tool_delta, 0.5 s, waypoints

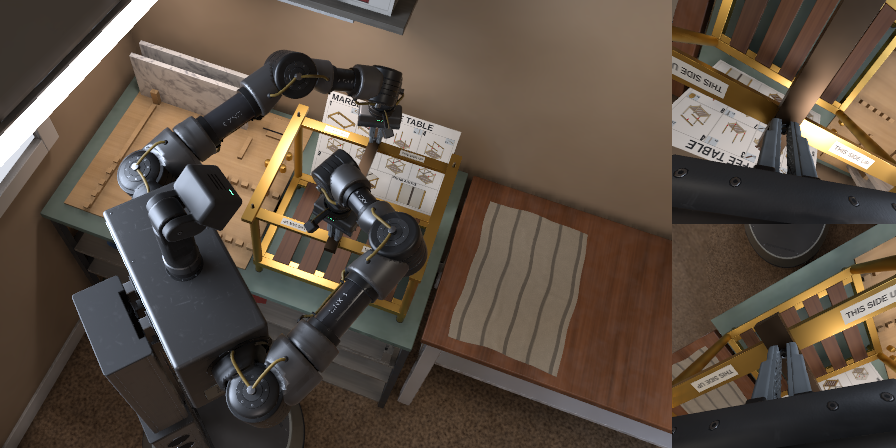R 78 1468 796, 0 100 -1, -82 1 57, 8. L 188 1468 1097, -1 100 0, -100 -1 6, 9. Base. Camera 1849, 5 87 49, 100 -5 0

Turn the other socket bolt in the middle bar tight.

R500500499500500463515 L500500500500500462515 B500500500
